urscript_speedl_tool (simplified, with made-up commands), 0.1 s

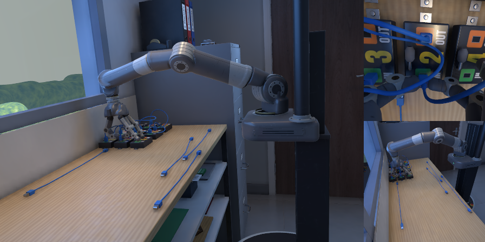R -319 334 1403, 9 100 -3, 95 -10 -29, 9, tips 0 -18 158, 30 95 176, 0 14 160, -30 102 174. Base. Camera 378, -2 19 98, 100 9 0

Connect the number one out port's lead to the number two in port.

speedl(in_tool([-0.001, -0.007, 0.028, 0.00, 0.00, 0.00]), a=5)
rq_move(255)
set_thumb([0.000, 0.000, 0.000])
set_index([0.000, 0.000, 0.000])
set_middle([0.000, 0.000, 0.000])
set_ring([0.000, 0.000, 0.000])
set_base([0.000, 0.000, 0.00])
